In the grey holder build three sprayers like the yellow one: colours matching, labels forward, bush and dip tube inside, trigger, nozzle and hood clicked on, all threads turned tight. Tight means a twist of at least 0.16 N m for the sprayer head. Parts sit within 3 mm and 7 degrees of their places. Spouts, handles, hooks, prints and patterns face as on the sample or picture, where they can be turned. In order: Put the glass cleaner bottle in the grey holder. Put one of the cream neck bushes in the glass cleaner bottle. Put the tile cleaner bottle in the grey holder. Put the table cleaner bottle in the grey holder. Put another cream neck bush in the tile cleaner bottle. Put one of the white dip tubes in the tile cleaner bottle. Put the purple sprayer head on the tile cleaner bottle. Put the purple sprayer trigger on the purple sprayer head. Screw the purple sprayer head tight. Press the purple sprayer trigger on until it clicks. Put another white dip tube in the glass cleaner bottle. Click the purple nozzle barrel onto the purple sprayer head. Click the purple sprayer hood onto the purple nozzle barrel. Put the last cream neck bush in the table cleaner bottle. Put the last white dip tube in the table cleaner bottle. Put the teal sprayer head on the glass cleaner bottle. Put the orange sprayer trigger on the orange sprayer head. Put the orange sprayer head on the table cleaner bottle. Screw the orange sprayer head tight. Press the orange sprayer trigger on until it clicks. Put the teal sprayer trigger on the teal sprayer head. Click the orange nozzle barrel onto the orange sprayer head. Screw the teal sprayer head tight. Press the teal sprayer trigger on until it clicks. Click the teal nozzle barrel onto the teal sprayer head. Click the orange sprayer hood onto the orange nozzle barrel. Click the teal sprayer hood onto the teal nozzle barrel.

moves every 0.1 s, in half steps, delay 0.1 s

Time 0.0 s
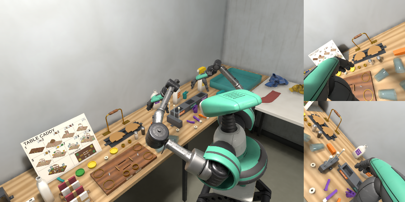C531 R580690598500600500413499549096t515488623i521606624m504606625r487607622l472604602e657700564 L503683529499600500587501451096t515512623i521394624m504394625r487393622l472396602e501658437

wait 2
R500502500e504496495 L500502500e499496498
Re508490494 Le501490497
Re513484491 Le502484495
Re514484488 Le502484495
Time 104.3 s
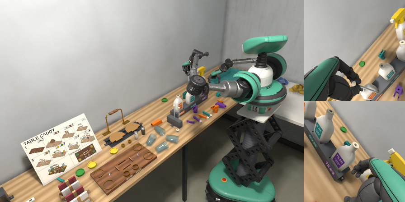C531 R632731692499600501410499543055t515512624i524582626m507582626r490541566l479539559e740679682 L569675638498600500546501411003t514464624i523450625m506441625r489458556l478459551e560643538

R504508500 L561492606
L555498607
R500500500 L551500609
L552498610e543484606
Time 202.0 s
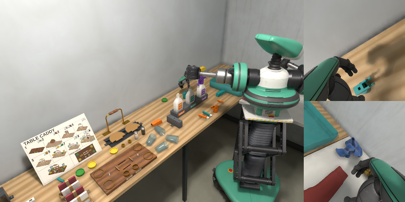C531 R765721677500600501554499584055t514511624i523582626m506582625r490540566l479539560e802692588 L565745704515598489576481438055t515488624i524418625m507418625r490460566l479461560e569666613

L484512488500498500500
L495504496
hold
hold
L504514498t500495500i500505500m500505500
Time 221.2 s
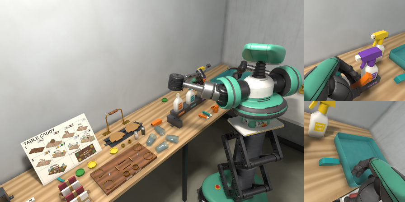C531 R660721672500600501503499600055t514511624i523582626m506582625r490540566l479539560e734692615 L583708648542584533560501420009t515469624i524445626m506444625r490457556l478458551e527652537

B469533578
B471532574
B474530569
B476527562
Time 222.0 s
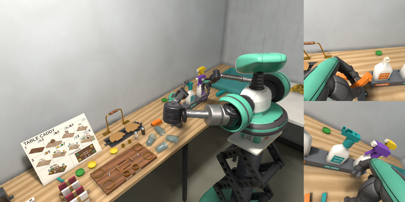C531 R596721634500600501465499594055t514511624i523582626m506582625r490540566l479539560e687692610 L533708583527584547586501448009t515469624i524445626m506444625r490457556l478458551e522652464

B494507517
B498503507
hold
hold
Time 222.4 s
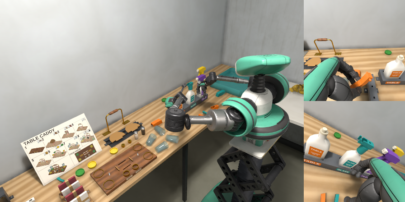C531 R590721629499600501461499592055t514511624i523582626m506582625r490540566l479539560e684692609 L529708575525584548588501452009t515469624i524445626m506444625r490457556l478458551e523652458

hold
hold
hold
hold
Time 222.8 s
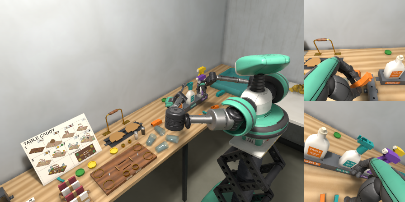C531 R590721629499600501461499592055t514511624i523582626m506582625r490540566l479539560e684692609 L529708576525584548588501452009t515469624i524445626m506444625r490457556l478458551e523652459

hold
R516512505
R536526508
R559542513
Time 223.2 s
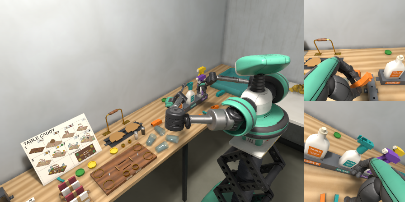C531 R592723630499600501461499592055t514511624i523582626m506582625r490540566l479539560e688692609 L529708576525584548588501452009t515469624i524445626m506444625r490457556l478458551e523652459

R577554517500498500500
R588564521
R591568522
R586564520
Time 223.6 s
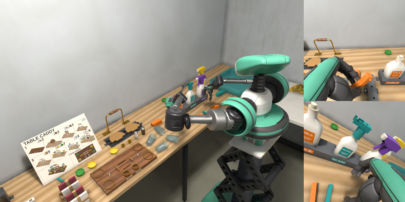C531 R608735634499600501460499592055t514511624i523582626m506582625r490540566l479539560e706687605 L529708576525584548588501452009t515469624i524445626m506444625r490457556l478458551e523652458

R577556517
R561542513500498500500
R541530510
R521516505
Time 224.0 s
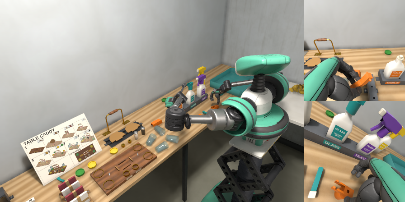C531 R623745637499600501459499591055t514511624i523582626m506582625r490540566l479539560e717680601 L529708576525584548588501452009t515469624i524445626m506444625r490457556l478458551e523652459

hold
hold
hold
R500514500t501505500i500495500m500495500
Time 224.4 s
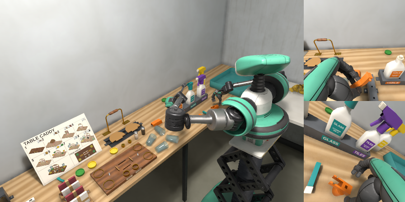C531 R624747638499600501459499591055t514511624i523582626m506582625r490540566l479539560e717680601 L529708576525584548588501452009t515469624i524445626m506444625r490457556l478458551e523652459

R500530500
R499540498497502499500t500505500i500495500m500495500
R500538500t500504500i500494500m500495500
R500534500500500500500t500504500i500494500m500495500
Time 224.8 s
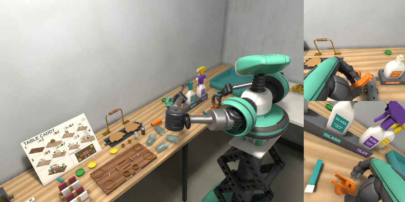C531 R624754638500600500460500592044t515516624i523576626m506576625r490540566l479539560e716684600 L529708576525584548588501452009t515469624i524445626m506444625r490457556l478458551e523652459

R500528500t500504500i500494500m500495500
R499516498t500504500i500494500m500495500
Rt500504500i500494500m500495500
Rt500504500i500494500m500495500
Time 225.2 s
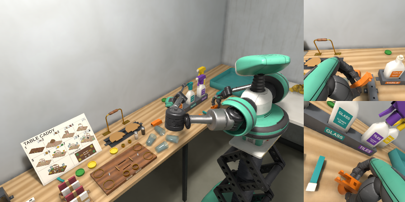C531 R624758638500600500460500592032t515521624i523568626m506569625r490540566l479539560e715685600 L529708576525584548588501452009t515469624i524445626m506444625r490457556l478458551e523652459

Rt500504500i500494500m500495500
Rt500505500i500494500m500495500
Rt500505500i500494500m500495500
Rt500505500i500493500m500495500
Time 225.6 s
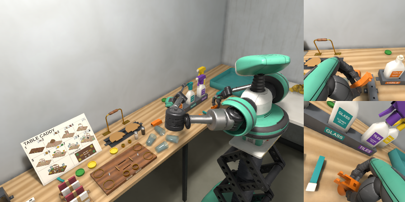C531 R624758638500600500460500592022t515525625i524561626m506563625r490540566l479539560e715685600 L529708576525584548588501452009t515469624i524445626m506444625r490457556l478458551e523652459

Rt500500499i500499499m500495500
Rt500506498i499496498m500499499
Rt501514497i499494498m500497498r500500497l500500498
R500496500t502520495i499491497m499495497
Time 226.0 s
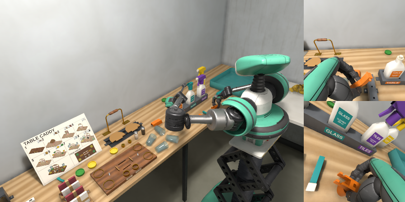C531 R624758638500600500460500592020t515526624i524560626m507562625r490540566l479539559e715685600 L529708576525584548588501452009t515469624i524445626m506444625r490457556l478458551e523652459

R497478499t502519495m499493497l501500497
R489458501t502518495i498489496m499491496r500500497
R464442501500496500500l501501498e483494514
R435434501500492500500r500500497l500500498e461512521
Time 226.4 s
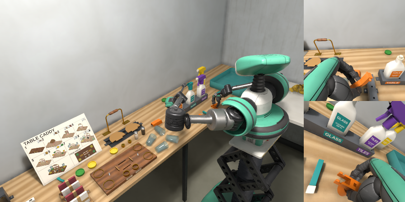C531 R621750638500600500459500591019t515527624i524560626m506561625r490540562l479540556e714684601 L529708576525584548588501452009t515469624i524445626m506444625r490457556l478458551e523652459

R414430501500488500500m500492497r500500497l500500498
R404430499500488500500
R402430498501488502500r500501497l500501498
R402430500501488502500 Lt503487497m500506497
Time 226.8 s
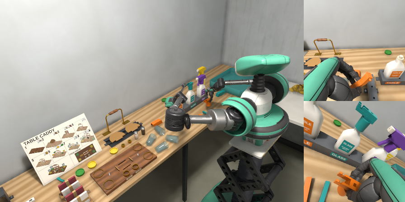C531 R602736638499600500452499587019t515527624i524560626m506561625r490540559l479540554e700690606 L529708576525584548588501452009t515469624i524445626m506444625r490457556l478458551e523653459

R402430500500488500500
R402430500500488500500r500501498l500501498
R402430498501488502500
R402430498501490502500
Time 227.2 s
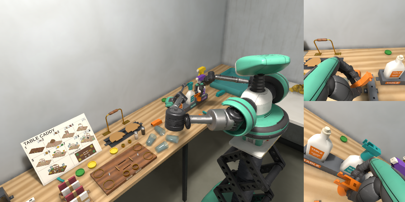C531 R578719638499600500443499582019t515527624i524560626m506561625r490541556l478542551e679691610 L529708576525584548588501452009t516469625i524445626m507444625r490457556l478458551e523653459

R402430498501490502500t503519495r500502499
R404428499501488502500
R404428499501488502500e402454496
R404432499501490502500
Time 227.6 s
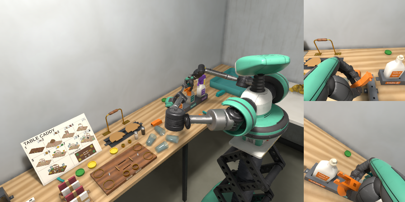C531 R558704637499600500437500577019t515527624i524560626m506561625r490543556l478542551e658685610 L529708576525584548588501452009t516469625i524445626m507444625r490457556l478458551e523652459

R407444500503490501500
R418464499503490501500
R448496501501492502500
R480522501501494502500
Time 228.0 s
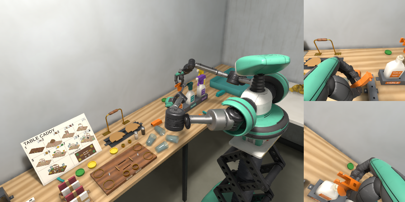C531 R543699637499600500432500573019t515527624i524560626m506561625r490543556l478542551e641677605 L529708576525584548588501452009t516469625i524445626m507444625r490457556l478458551e523652459

R499524503
hold
hold
hold
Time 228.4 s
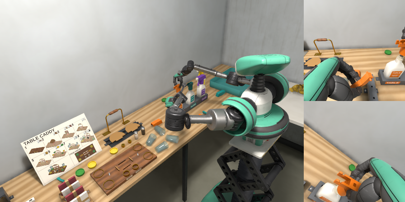C531 R544702637499600500431499572019t515527624i524560626m506561625r490543556l478542551e642679605 L529708576525584548588501452009t516469625i524445626m507444625r490457556l478458551e523652459

R497516499501506502500
R495530498501510502500
R497532499
R500526500
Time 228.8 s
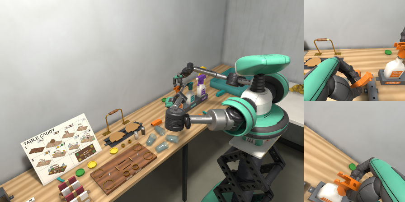C531 R543706637498600501434498575019t515527624i524560626m506561625r490543556l478542551e642681604 L529708576525584548588501452009t516469625i524445626m507444625r490457556l478458551e523652459

R500524500
R500522500
R500522500
R502522499
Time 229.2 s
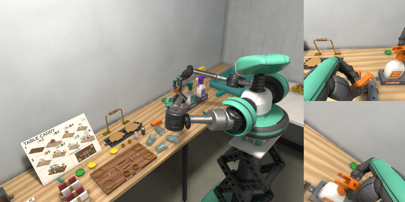C531 R543711637498600501434498575019t515527624i524560626m506561625r490543556l478542551e642683604 L529708576525584548588501452009t516469625i524445626m507444625r490457556l478458551e523652459

R502514499
hold
hold
Lt501487496i499506498
hold
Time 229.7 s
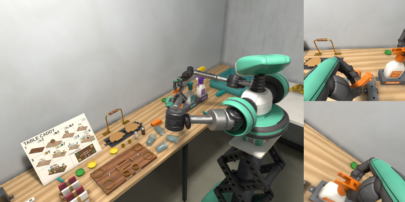C531 R543712637498600501434498575019t515527624i524560626m506561625r490543556l478542551e643684604 L529708576525584548588501452009t515469625i524445626m507444625r490457556l478458551e523652459

hold
R499506498t502514497i498492498m500494498
R499504498t501505499i499497499m500498499
R500504500t500499500i500501500m500501500
R500500500t500499500
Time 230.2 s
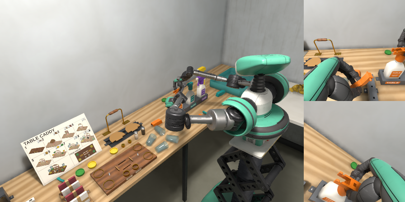C531 R543712637498600501434498575021t515526624i524561626m507562625r490543556l478542551e642684604 L529708576525584548588501452009t515469625i525445626m507444625r490457556l478458551e523652459

R501482497t500498500i500502500m500502500
R501458493500494500500t500498500i500502500m500503500
R504440473500474500500t500495500i500507500m500507500r500499501l500499501
R509442454499452498500t500496500i500509500r500499502l500500503e520482516
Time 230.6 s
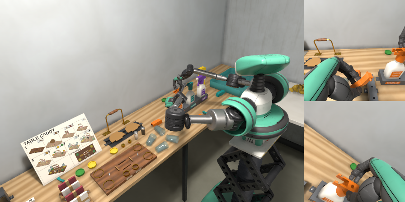C531 R543704633498600501425498567030t515522625i524566626m507567625r490542556l478541552e643682605 L529708576525584548588501452009t515468625i525445626m507444625r490457556l478458551e523652459

R510458447499440498500t500499500m500505500r500498506l500499504e524488515
R507480453499440498500t500502500i500503499r500499504l501497504
R505508470499454498500l501498505
R501528486499468498500r500498503
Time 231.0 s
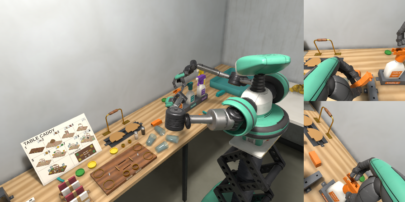C531 R545701625499600501407499537033t515522625i524571625m507571625r490541561l478539556e647681607 L529708576525584548588501452009t515469625i525445626m507444625r490457556l478458551e523652459

R501522497500484500500r500498503
Rr500499503l500500502
R502500499498500501500
Rr500501502
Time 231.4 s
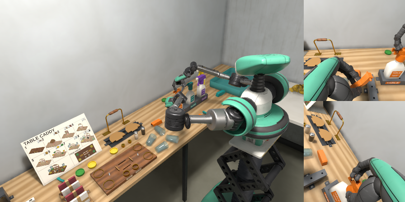C531 R545703625499600500405499530033t515523625i524571625m507571625r490539564l478539559e648682607 L529708576525584548588501452009t515469625i525445626m507444625r490457556l478458551e523652459

hold
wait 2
R501502502t500504500i500498500m500497500
R501506502502500499500t500506500i500496500m500496500
R501512502m500496500
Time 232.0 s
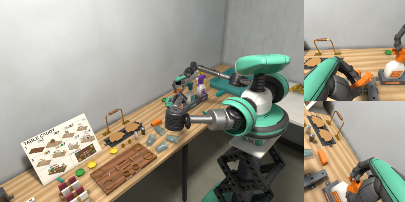C531 R545704625499600500405499530030t515525625i524570625m507569625r490540565l478539560e648683607 L529708576525584548588501452009t515469625i525445626m507444625r490457556l478458551e523652459

R500514500t500505500i500496500m500496500
R500514500t500505500i500496500m500496500
R500512500m500496500
R500512500t500505500i500496500m500495500
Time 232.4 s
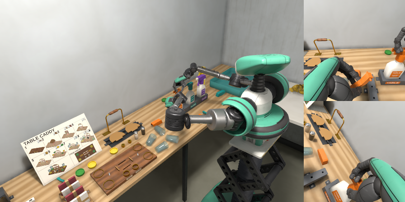C531 R545707625500600501405500530018t515531625i524564625m507564625r490540565l478539560e648684607 L529708576525584548588501452009t515469625i525445626m507444625r490457556l478458551e523652459

R500514500t500505500i500496500m500495500 Lt502486496m499505498
R500516500t500505500m500496501
R500512500t500505500i500496501m500496501
R500510500t500505500i500496500m500496500
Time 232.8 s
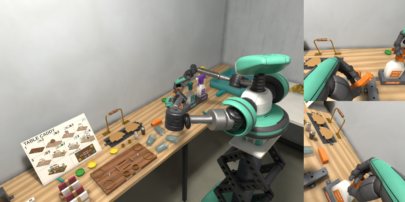C531 R544709625499600501405499530006t515537625i524560625m507557625r490540565l478539560e648685606 L529708576525584548588501452009t515468625i525445626m506444625r490457556l478458551e523652459

R501512502t500505500i500495500m500495500
Rt500505500i500494500m500496501
Ri500495500m500497501
Rt500501499i500497500m499500500
